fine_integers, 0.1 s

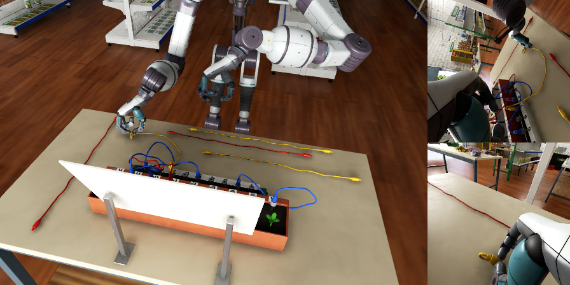R 679 -337 12, 34 14 -93, 29 -96 -4, 0, tips 24 44 133, 27 69 136, 9 55 83. L 689 23 245, 62 17 -77, -26 96 0, 12, tips 24 -35 133, 26 -81 135, 9 -54 93. Base. Camera 1590 177 861, -74 -13 -66, -20 98 4
67877,-33735,1222,-29632,-4279,-5619,0,2378,4378,13303,2733,6900,13591,886,5479,8277,68920,2264,24532,-3270,24312,1152,1243,2436,-3496,13336,2594,-8149,13546,871,-5408,9310,0,0,0

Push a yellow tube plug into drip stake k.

67806,-34437,3711,-29632,-4281,-5610,21,2583,5753,12641,3020,5499,12788,885,5479,8015,68901,2272,24527,-3277,24314,1172,1217,2437,-3471,13348,2588,-8164,13553,869,-5409,9300,-6,12,-1
